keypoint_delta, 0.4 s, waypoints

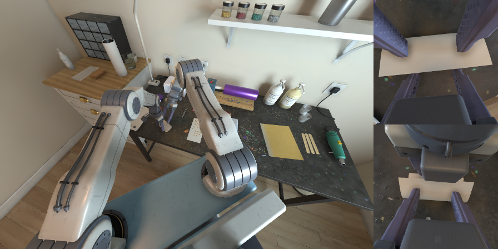R -144 660 540, -35 87 -35, -70 0 71, 48. L -183 702 502, 0 100 0, 70 0 -71, 48. Camera 1475, 0 80 60, 100 0 0

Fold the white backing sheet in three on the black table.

R488529488500500500500500500 L500501500
